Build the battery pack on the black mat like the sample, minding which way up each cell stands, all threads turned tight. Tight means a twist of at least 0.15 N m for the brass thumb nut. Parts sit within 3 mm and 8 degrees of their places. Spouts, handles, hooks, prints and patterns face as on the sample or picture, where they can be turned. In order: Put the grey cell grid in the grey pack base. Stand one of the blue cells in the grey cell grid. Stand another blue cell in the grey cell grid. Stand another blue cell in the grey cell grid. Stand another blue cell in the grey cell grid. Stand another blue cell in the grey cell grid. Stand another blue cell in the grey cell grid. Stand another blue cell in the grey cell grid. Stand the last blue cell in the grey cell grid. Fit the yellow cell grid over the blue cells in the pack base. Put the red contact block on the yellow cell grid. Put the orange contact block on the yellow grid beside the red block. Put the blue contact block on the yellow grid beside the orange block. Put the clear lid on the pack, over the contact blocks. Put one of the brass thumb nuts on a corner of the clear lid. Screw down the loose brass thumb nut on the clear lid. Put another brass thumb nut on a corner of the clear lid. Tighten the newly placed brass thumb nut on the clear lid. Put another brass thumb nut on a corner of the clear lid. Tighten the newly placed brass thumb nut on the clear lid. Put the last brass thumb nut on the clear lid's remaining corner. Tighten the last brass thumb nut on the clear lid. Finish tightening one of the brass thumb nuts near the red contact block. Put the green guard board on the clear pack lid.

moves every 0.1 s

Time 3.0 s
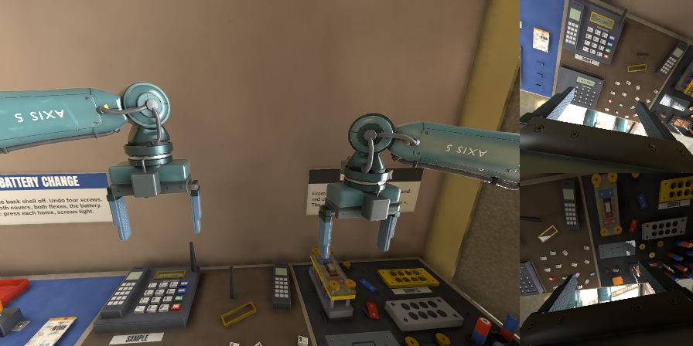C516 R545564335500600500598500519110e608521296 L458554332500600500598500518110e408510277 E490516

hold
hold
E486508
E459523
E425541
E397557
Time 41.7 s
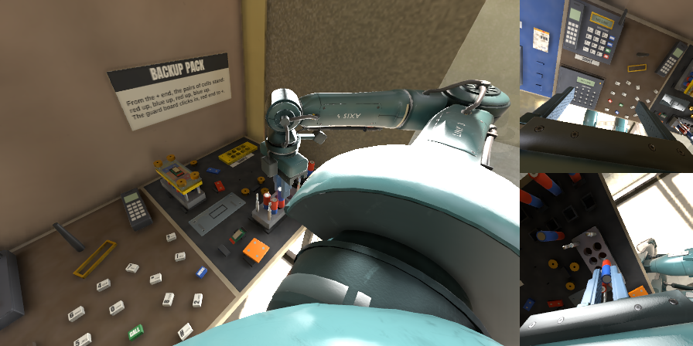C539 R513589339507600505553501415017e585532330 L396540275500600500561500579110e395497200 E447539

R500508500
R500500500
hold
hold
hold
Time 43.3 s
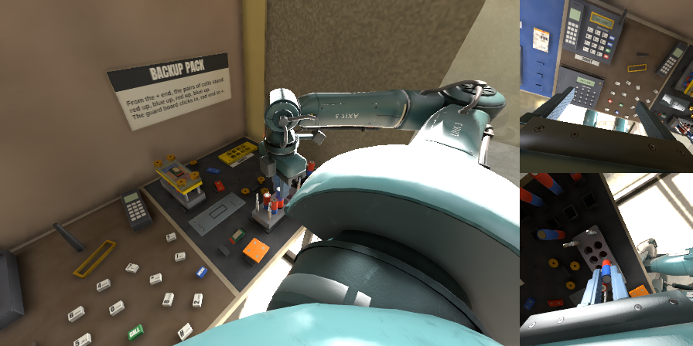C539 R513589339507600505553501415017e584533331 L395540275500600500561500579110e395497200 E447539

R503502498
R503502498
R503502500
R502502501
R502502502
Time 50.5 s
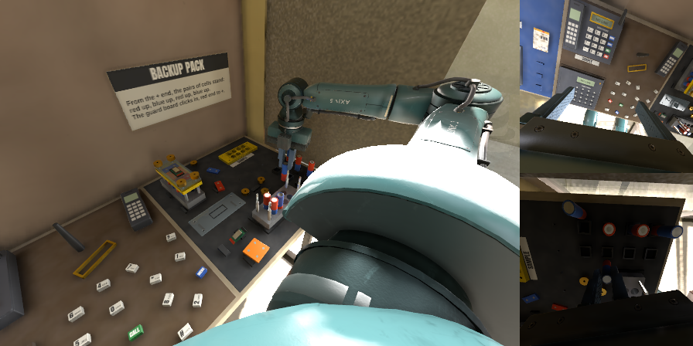C539 R519591371500600500588500453017e583533331 L396540275500600500561500579110e395497200 E447539

R498452495500498500500e498503502
R493452480500489500500
R486462465500481500500
R482481455500476499500
R481501451499473499500
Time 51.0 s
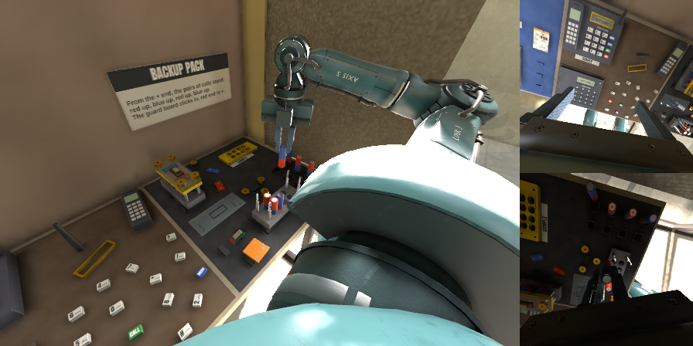C539 R514570358500600501597500477017e582534332 L395540275500600500561500579110e395497200 E447539

R483525458499477500500
R487541469499483500500
R493538483499491500500
R498525494
R500512499
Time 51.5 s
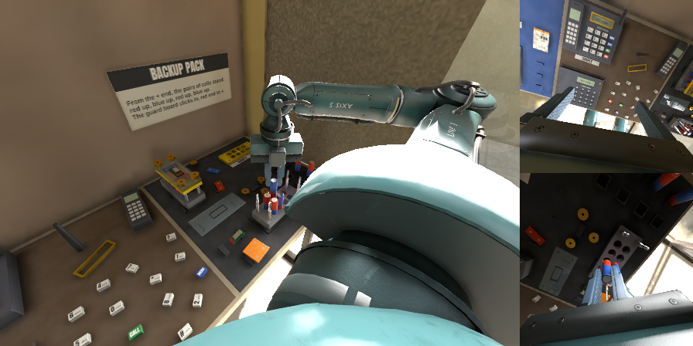C539 R508586344500600500600500503017e582533332 L396540275500600500561500579110e395497200 E447539

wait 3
R500500500
hold
hold
R500504500500499500500
R499508500
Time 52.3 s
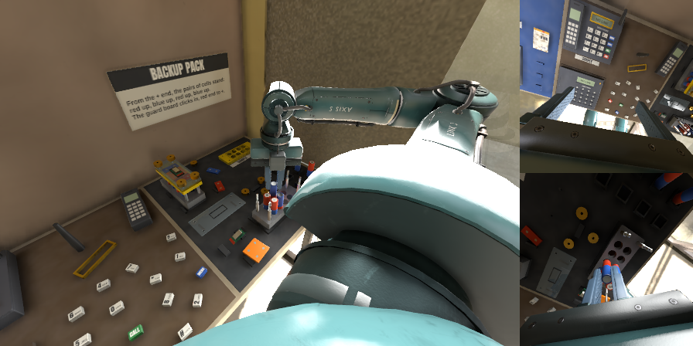C539 R508588344500600500600500504017e582533332 L395540275500600500561500579110e395497200 E447539

R499510500
R500511500
R500511500
R500509500
R500505500
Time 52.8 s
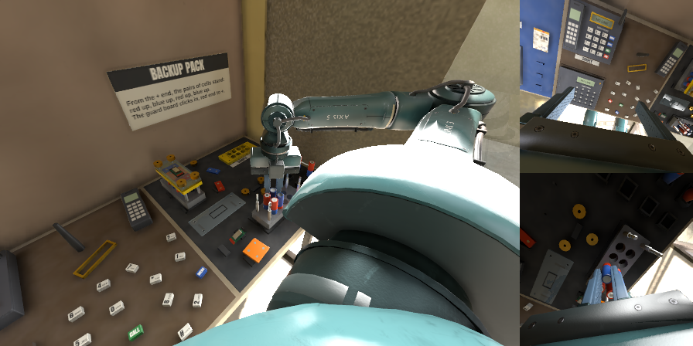C539 R508594344500600500600500504017e582533333 L395540275500600500561500579110e395497200 E447539

R500502500
hold
hold
R500500500
hold
hold
hold
R500500500500500500510
R500500500500500500506
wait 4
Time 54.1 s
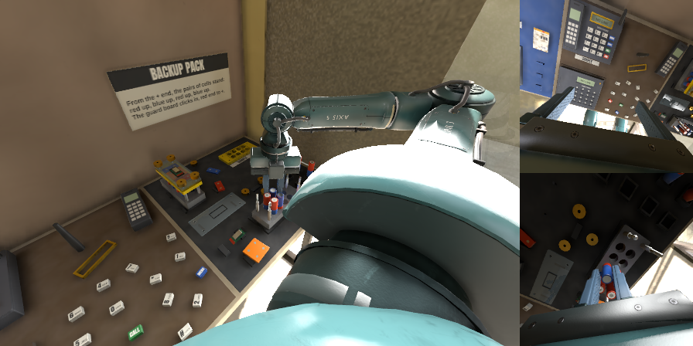C539 R508594344500600500600500504023e582533333 L395540275500600500561500579110e395497200 E447539

R500497500
R500490500
R502482502500502500500
R507473507500505500500
R515473514500509500500
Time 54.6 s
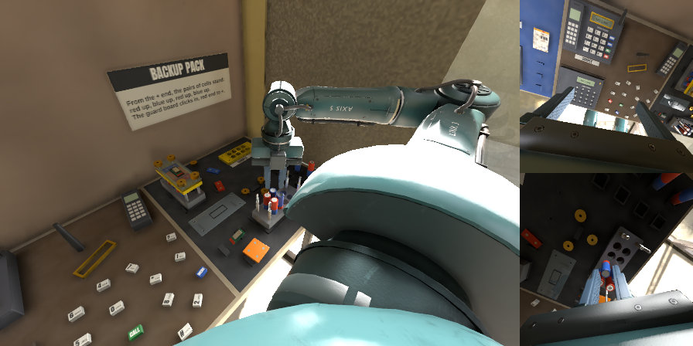C539 R509586345500600500600500500023e583533331 L396540275500600500561500579110e395497200 E447539

R525484525500517500500
R533495534500523500500
R537500537500525500500
R537500537500526500509e512496485
R537500537500526500500
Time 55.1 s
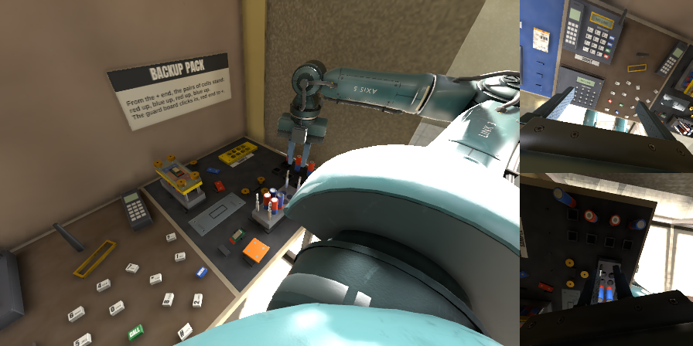C539 R525582361500600500593500464024e591528322 L396540275500600500561500579110e395497200 E447539

R535501536500524500500
R530505531500520500500
R522509522501515500500
R511514511501508499500
R503514503
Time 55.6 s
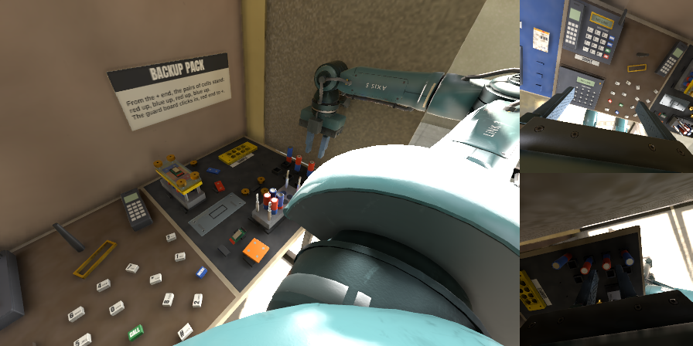C539 R541585377500600500573500432032e592527321 L396540275500600500561500579110e395497200 E447539

R499509500
hold
R500500500
hold
hold
R500508500
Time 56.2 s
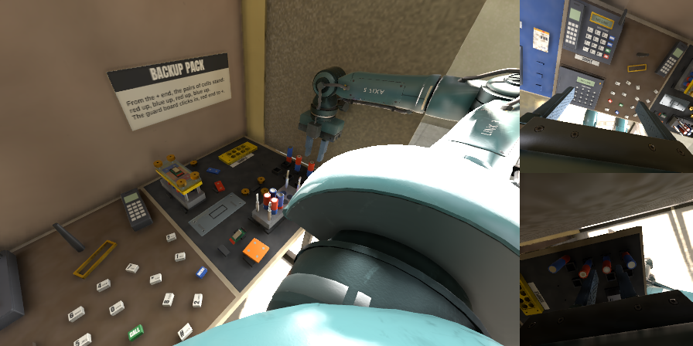C539 R541588377500600500573500432032e592527321 L395540275500600500561500579110e395497200 E447539

R500517501500501501500
R500519501
R500515500
R500508500
R500503500500500500477
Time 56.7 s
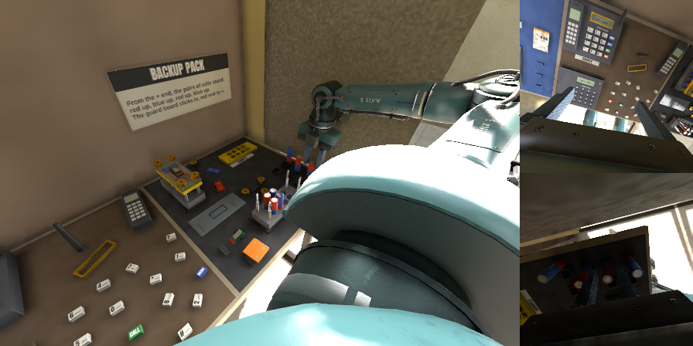C539 R541596377499600500573501431032e591527321 L396540275500600500561500579110e395497200 E447539

hold
hold
hold
hold
hold
R500498500
